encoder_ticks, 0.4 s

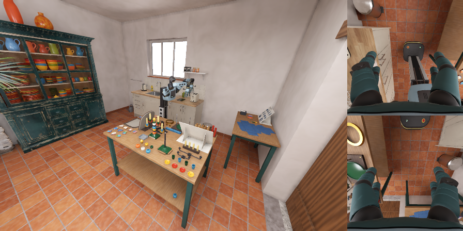R joints 138 27 -118 77 -49 97 132, 491 -154 456, 0 0 -100, 0 100 0, 112, tips 19 -66 131, 19 66 131, -19 66 131, -19 -66 131. L joints 150 36 -122 92 -45 98 -45, 428 182 477, 0 0 -100, 0 -100 0, 112, tips 19 66 131, 19 -66 131, -19 -66 131, -19 66 131. Torso joints 751. Base. Camera 1269 -2052 958, -44 80 -40, 87 49 5
3616,2354,702,2920,1491,3156,3547,112,19,-66,131,19,66,131,-19,66,131,-19,-66,131,3754,2458,655,3091,1540,3165,1535,112,19,66,131,19,-66,131,-19,-66,131,-19,66,131,751,0,0,2048

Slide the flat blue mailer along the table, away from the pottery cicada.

3616,2354,702,2921,1491,3156,3547,112,19,-66,131,19,66,131,-19,66,131,-19,-66,131,3754,2458,655,3091,1540,3165,1536,112,19,66,131,19,-66,131,-19,-66,131,-19,66,131,751,84,6,2050
